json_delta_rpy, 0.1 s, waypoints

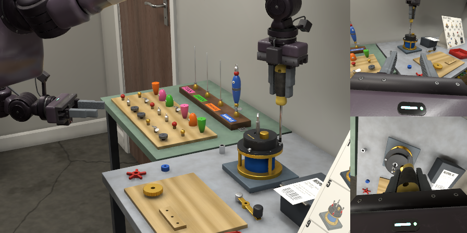R 522 -500 232, 0 0 -100, -1 -100 1, 33. L 297 -77 159, 50 -87 1, -87 -50 0, 49. Base. Camera -629 -1207 693, 69 63 -36, 67 -75 -4

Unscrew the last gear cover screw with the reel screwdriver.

{"right": {"position": {"x": -0.3, "y": -1.6, "z": -3.2}, "rotation": {"roll": 0.5, "pitch": 0.2, "yaw": 39.4}, "grip": 0.00}, "left": {"position": {"x": 0.2, "y": 0.0, "z": 0.0}, "rotation": {"roll": -0.1, "pitch": 0.0, "yaw": 0.0}}, "base": {"forward": 0.2, "left": -0.6, "turn_left": 0.0}}
